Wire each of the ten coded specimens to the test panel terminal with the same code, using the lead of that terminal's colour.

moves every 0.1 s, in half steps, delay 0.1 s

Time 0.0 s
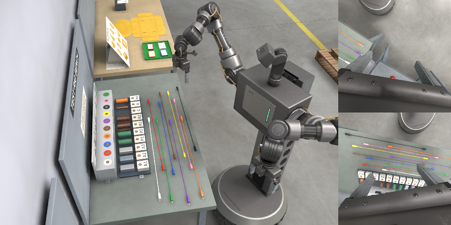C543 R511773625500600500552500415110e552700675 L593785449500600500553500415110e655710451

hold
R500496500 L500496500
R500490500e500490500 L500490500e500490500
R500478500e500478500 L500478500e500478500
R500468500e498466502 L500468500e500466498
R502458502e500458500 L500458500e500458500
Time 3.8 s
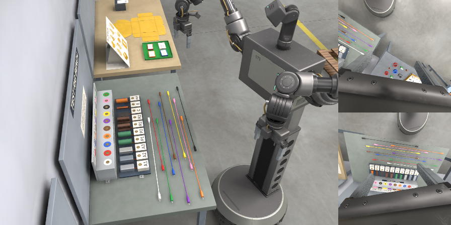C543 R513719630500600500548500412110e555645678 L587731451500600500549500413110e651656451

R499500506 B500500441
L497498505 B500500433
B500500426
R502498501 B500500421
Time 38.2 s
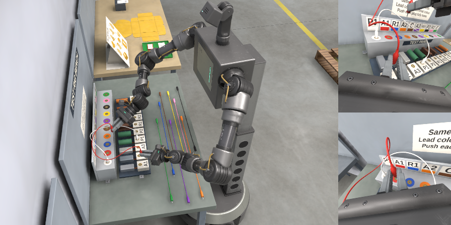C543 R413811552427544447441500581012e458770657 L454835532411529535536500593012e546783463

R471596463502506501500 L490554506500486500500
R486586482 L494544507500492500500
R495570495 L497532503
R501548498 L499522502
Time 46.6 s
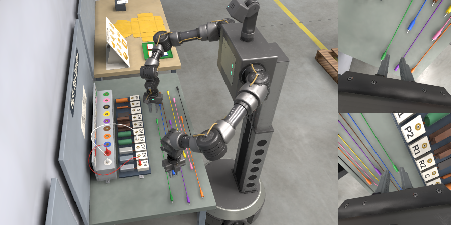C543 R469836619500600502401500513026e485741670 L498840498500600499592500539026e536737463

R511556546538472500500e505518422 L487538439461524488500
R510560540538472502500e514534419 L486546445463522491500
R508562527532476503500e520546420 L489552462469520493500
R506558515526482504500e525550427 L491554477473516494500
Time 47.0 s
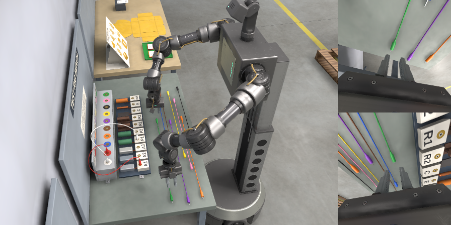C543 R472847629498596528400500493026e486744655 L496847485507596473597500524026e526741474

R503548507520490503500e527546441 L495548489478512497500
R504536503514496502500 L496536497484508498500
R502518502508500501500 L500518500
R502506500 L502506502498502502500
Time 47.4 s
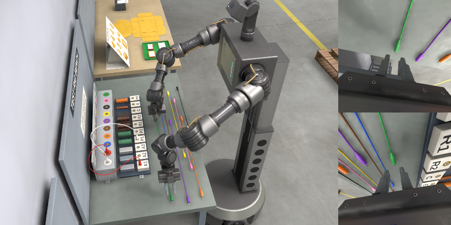C543 R472857631493591542401500485026e491752643 L494857482507590458599500515026e521749485

L502500500
hold
R500502500 L500502500
R498516500 L502516500500500498500
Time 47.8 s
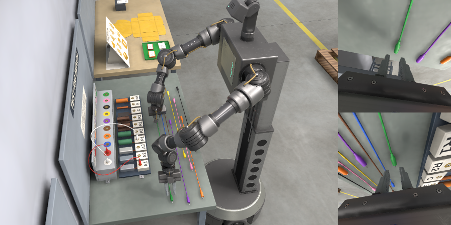C543 R472857631493590543401500485026e491754641 L495857482506590457599501514026e521750485

R500532502 L504532501
R500538502 L504540501
R500538500500502502500 L502538500
R498530500 L502530500500498500500
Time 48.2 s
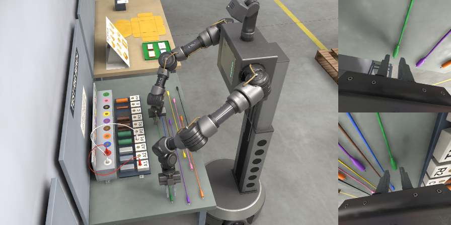C543 R472863631494590543401500485026e494757639 L495863482507590457599500514026e521754488

R500522500500500500474 L502522500500498500474
R500512502
hold
L500500500
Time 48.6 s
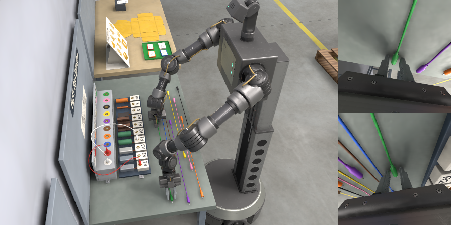C543 R472867631494590543401500485018e496761637 L495868482507590457599499515023e521757490

hold
hold
R500496498 L500496502
R501478494496500499500 L499474506504498501500
R502460488492502499500 L498450514508496503500
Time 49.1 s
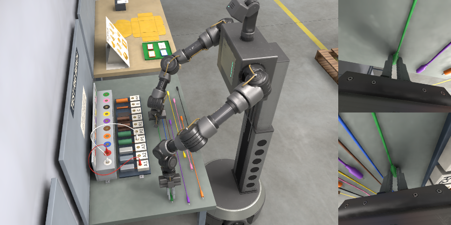C543 R472867631493590543401500485012e496761637 L495867482507590457599499515012e521757490

R502446484480504497500 L495430520520490505500
R503442480468508495500 L495424523531486507500
R501440480460510494500 L493422523537482507500
R503442478458510494500 L490426527539482508500
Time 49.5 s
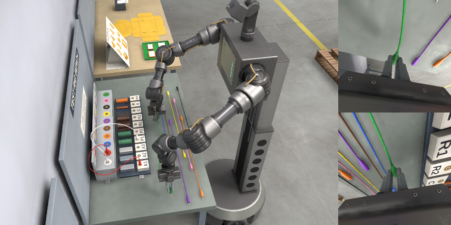C543 R472856627496596528401499489012e489752648 L494853486506596472597501522012e523747480

R503448476458510496500 L488434527541482510500
R502452474458510498500 L484438526541482512500
R502454474458510498500 L484442526540482514500
R502454474458510498500 L482444526538482516500
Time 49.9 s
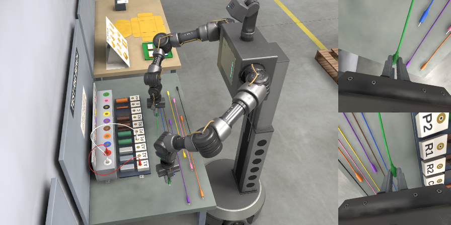C543 R473846622499600500400499496012e486744669 L491839492500600500594500535012e533738466

R502458474458508498500 L480448527538482518500
R502460472460508500500 L478450529538482518500
R502460470458510500500 L478452529538482520500
R502462470458510500500 L476454529536482519500
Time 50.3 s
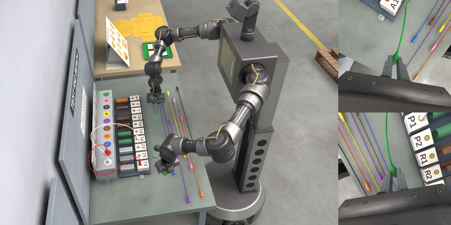C543 R473837617499596472400499502012e488742687 L487829498487596525589500547012e544735456

R503464468459510502500 L473454530535482521500
R501464466459510504500 L471456534535480523500
R501466466459510504500 L469458534533480523500
R501464464459512504500 L465458533533480523500
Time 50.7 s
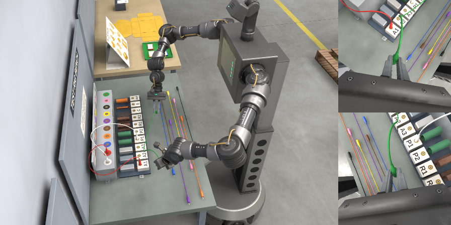C543 R474830610494584446400499509012e494746700 L482820504468584544581500558012e555736451

R500466462459512504500 L462458537531480525500
R500468460461510506500 L460462537529478526500e525518494
R498470459465510507500 L461466535527478526500
R498472459469510506500 L463470533523480524500
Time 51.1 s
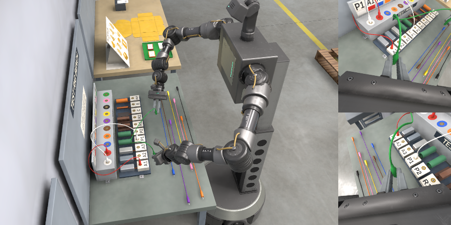C543 R473823602487566426401499517012e500753708 L474811511448566554572500569012e561739449

R497478465473510504500 L468476528517484519500
R498484473479508505500 L473482522514486514500
R498490486 L484490512509492509500
L493496505
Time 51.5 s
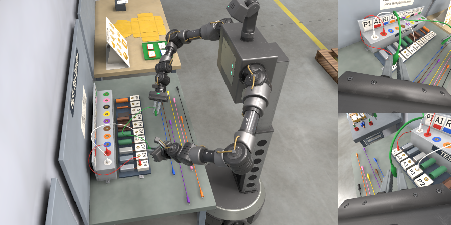C543 R473819595480552417403500523012e505760709 L467807517435553555564499577012e562744449

hold
hold
L502500500
B500500499
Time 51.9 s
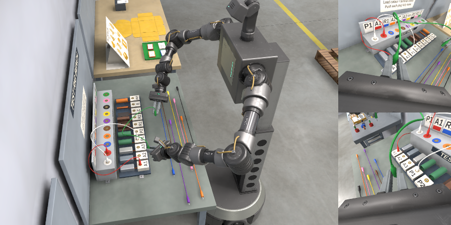C543 R473819595480552417403499523012e505761709 L467806517434552555564500577012e563744449

B503500491
B508500479
L497500504 B513500465
R495504505 B517499454
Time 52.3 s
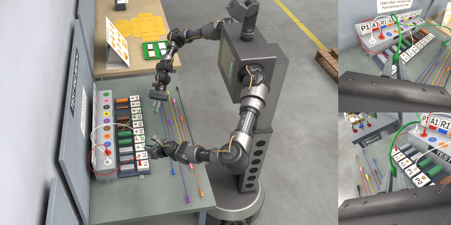C543 R471818600476552418404499527012e506761712 L463806522436551557567500574012e557744450

L493502505 B520499443
R500502504498500500500 B524499434
L498500504 B526498430
R502498502 B528498423
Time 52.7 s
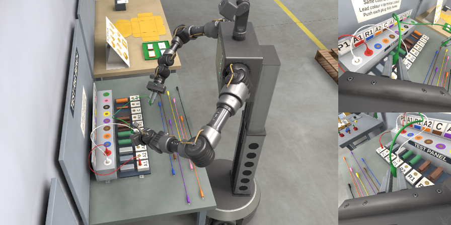C543 R464819623463551423410500543012e518761726 L441807547447552567579500562012e525745459

B528498421
B527498424
L502498502 B526498424
B525498429
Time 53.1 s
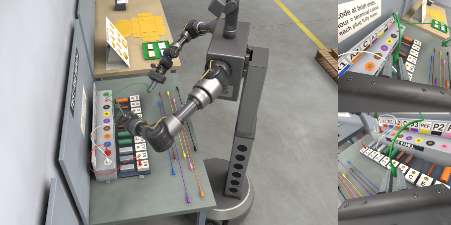C543 R460819654446551433422500563012e536761741 L421807585464552578591499542012e484745480

B522499439
B518499449
L502498495 B513499460
R502498495 B509499471
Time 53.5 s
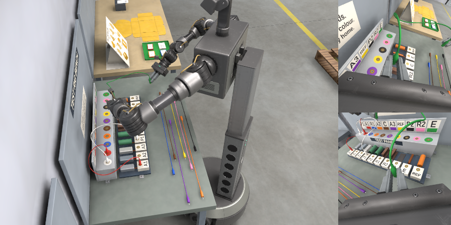C543 R462819676436551443433500575012e553761751 L413807615477552582596500527012e455745503

B504499486
R500498496 L502498495
hold
L500500496
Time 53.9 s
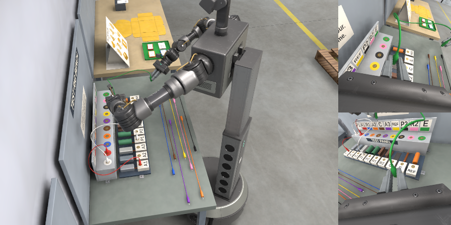C543 R463819680434551445436500577012e557761753 L412806621480552583597500524012e448744510

R500500500
hold
hold
hold
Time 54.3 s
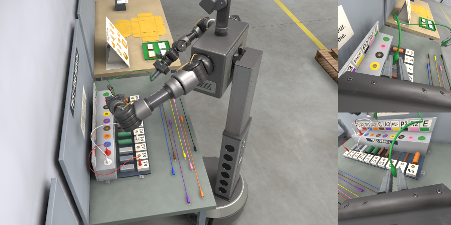C543 R463819680434551445436500577012e558761753 L412807621480552583597500523012e448744510

hold
hold
R489492488495504507500 L494490522508492502500
R475484475489508513500 L486482546516484505500
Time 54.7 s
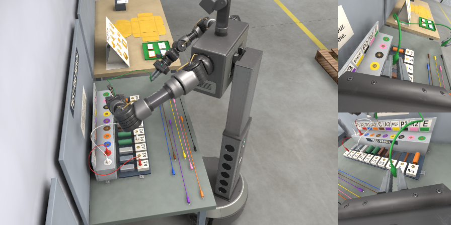C543 R463818680433551446436499577012e558761753 L412806621480551583597500524012e448744510

R456480460490514510500 L479474578515474506500
R439480451494518506500 L467472598506466503500
R426492447499522503500 L457480613503462501500
R421510454500522500500 L449494612500460500500
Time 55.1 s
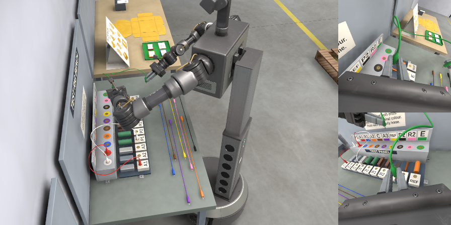C543 R453815671425543450445500583012e553767747 L407801638462544582591500542012e445751519

R424534464500520500500 L447512611500460500500
R429552475500518500500 L444526606500462500500
R441570484500518500500 L443552597500464500500e500546639
R454580491500516500500 L446570582499466503500
